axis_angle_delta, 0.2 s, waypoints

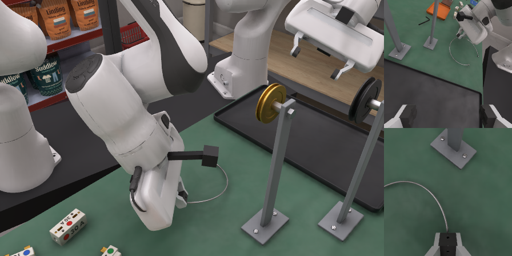R 465 -143 45, 30 37 -88, 79 -62 1, 0. L 416 217 191, 16 -77 -62, -86 -41 30, 80. Camera 851 -369 546, -67 43 -61, 54 84 0

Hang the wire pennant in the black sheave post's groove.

right position: -1.6 2.2 8.9; rotation: -0.16 -0.18 0.97 10.5; gripper: 0.0
left position: 0.0 0.0 0.0; rotation: 0.53 -0.63 0.56 0.1
